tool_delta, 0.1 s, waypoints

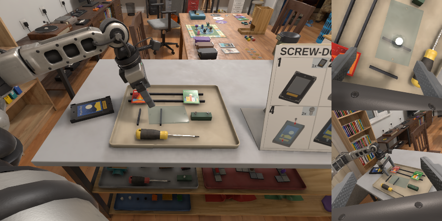R 277 -7 133, -66 15 74, 75 5 66, 110. L -57 331 440, 34 94 7, 20 0 -98, 98. Base. Head 34 43. Camera 433, 0 68 73, 100 0 0

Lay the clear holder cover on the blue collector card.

R500500500 L539516517499501504503 B500500500 E504499
